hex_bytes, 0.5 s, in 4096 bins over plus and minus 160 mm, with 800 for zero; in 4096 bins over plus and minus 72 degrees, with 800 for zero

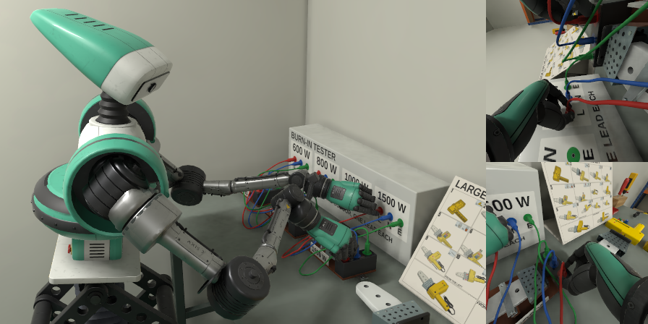R 244 688 1217, 27 88 39, 83 -1 -55, 11, tips 17 29 124, 15 66 125, 7 44 67, -10 41 60, -22 40 55. L 348 643 1358, 85 47 24, -38 24 89, 0, tips 16 -35 124, 17 -56 125, 7 -43 71, -10 -40 63, -21 -39 56. Base. Camera 1559, -1 34 94, 100 2 0

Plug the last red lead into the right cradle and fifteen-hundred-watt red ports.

800800800800800800E647FC80C80D8008008007F47EC8328027F78398078008177AA81986A7FE7F7828FFF82875978682B89F7768007FF7CD8028037CF7F47EB7DC800800800
